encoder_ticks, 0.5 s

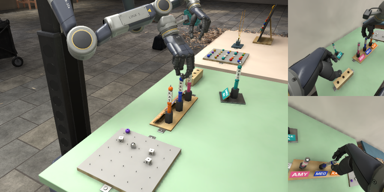R joints 2 39 -57 82 -4 -94 73, 521 -19 147, 0 0 -100, 92 -39 0, 19, tips 14 29 125, 24 62 125, 6 63 126, -10 42 58, -22 41 52. L joints 68 24 -35 95 62 -92 -30, 451 302 205, 1 -41 -91, -93 33 -15, 18, tips 15 -23 124, 15 -71 126, 6 -43 74, -10 -40 66, -21 -39 59. Torso joints 704. Base. Camera 824 -792 487, -45 76 -47, 86 51 0
2074,2487,1400,2980,2004,977,2882,19,14,29,125,24,62,125,6,63,126,-10,42,58,-22,41,52,2816,2321,1648,3127,2753,1003,1702,18,15,-23,124,15,-71,126,6,-43,74,-10,-40,66,-21,-39,59,704,0,0,2048

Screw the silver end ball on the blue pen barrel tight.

2338,2484,1288,3055,2354,1285,2211,21,15,29,125,24,64,125,6,65,126,-10,40,65,-22,40,58,2816,2321,1647,3125,2753,1004,1701,18,15,-23,124,15,-70,125,6,-43,74,-10,-40,66,-21,-39,60,704,0,0,2048
